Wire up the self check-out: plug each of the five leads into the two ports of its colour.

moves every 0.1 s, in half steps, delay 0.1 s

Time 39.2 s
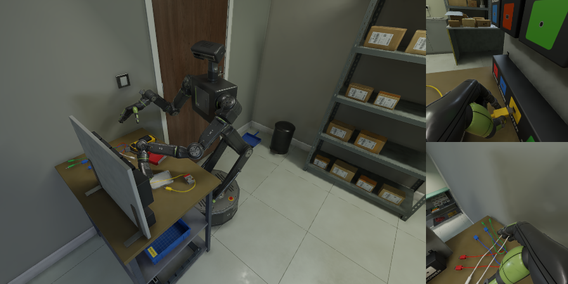C537 R369675535492563422401501511096t515488623i521606624m504606625r487607622l472604602e426696619 L405713430460578451425502566004t517466624i516439625m507455563r490457556l478458551e480680468

L497498495500498500500
L498498496500494500500
hold
L498498499500498500500t502487496i502513496
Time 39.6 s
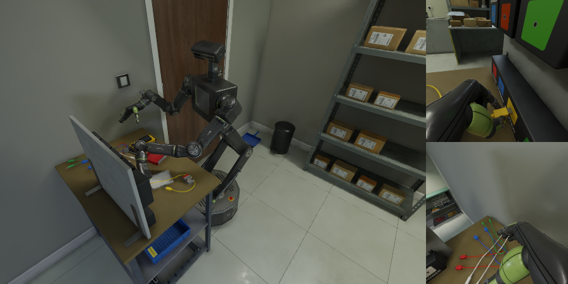C537 R369675535492563422401501511096t515488623i521606624m504606625r487607622l472604602e426696619 L404713429461578451423502564004t516466624i516439625m507455563r490457556l478458551e478679469

Lt502485495i502515495
L501498498t503482494i503518494
Lt503479492i504521491
L501498496t503477491i504524490
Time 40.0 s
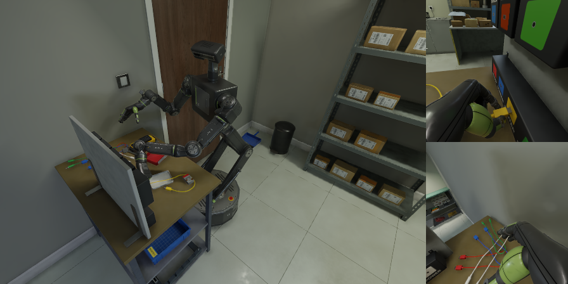C537 R369675535492563422401501511096t515488623i521606624m504606625r487607622l472604602e426696619 L403713430462578450423503564003t516465624i516439625m507455563r490457556l478458551e478678470

L498498493i504524490
L495498493i501524489
L491496492499500502500i498525488
L489498494
